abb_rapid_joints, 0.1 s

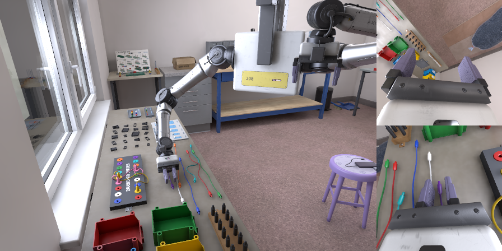R joints 23 53 -58 90 125 -8 104, 514 -268 38, 65 61 -45, 68 -74 0, 26. L joints 107 51 -83 117 109 -103 69, 430 221 483, 0 0 -100, 0 100 0, 94. Torso joints 355. Base. Camera 1225 250 634, -80 -47 -37, -49 87 -4
T_ROB_R: MoveAbsJ [22.5,52.8,-58.2,90.2,124.5,-7.5,104.1], vmax, fine, tool0;
T_ROB_R: g_MoveTo 25.7;
T_ROB_L: MoveAbsJ [106.8,50.6,-82.7,116.8,109.0,-102.9,69.0], vmax, fine, tool0;
T_ROB_L: g_MoveTo 94.0;
Set_torso [355.2];
Set_base [0.0,0.0,0.0];

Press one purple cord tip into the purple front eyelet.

T_ROB_R: MoveAbsJ [20.3,50.0,-55.0,87.2,124.4,-9.4,101.5], vmax, fine, tool0;
T_ROB_R: g_MoveTo 0.0;
Set_base [-0.2,-0.2,0.0];
